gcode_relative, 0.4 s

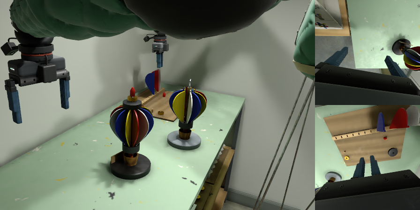R 874 -240 221, -6 -2 -100, 30 -95 0, 17. L 579 621 291, 0 0 -100, 0 -100 0, 110. Base. Camera 14 948 547, 55 -76 -35, -80 -60 6

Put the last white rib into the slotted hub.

T1 G91 G1 X79.0 Y-76.5 Z-12.5 A-0.2 B0.1 C-1.9 S17.1
